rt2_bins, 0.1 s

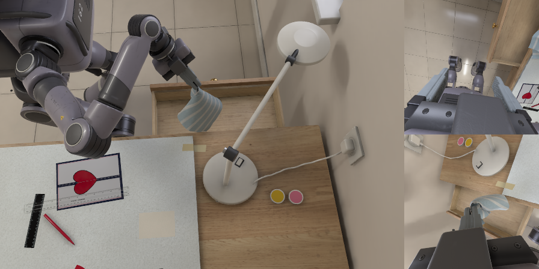R 476 -311 360, 52 -25 -82, -81 -44 -38, 2. L 403 -6 464, 0 0 -100, 0 -100 0, 94. Camera 473 -807 1186, 2 38 -92, 100 -6 -1

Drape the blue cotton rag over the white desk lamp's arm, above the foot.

0 127 112 138 125 123 130 255 128 128 128 128 128 128 0
